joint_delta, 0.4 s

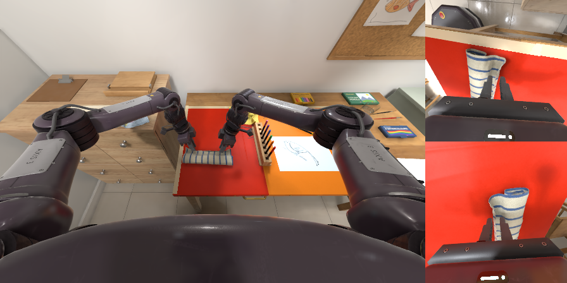R joints 75 22 -94 70 -71 8 49, 500 -47 789, -18 27 -95, -98 0 18, 16. L joints 75 28 -95 71 -72 10 44, 508 99 789, -18 -27 -94, 98 0 -19, 16. Torso joints 710. Base. Head 0 56. Camera 129 0 1409, 56 0 -83, 0 -100 0

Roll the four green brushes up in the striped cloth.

R515534501591516465550542 L503541518595510455544539 B500500500 E499500
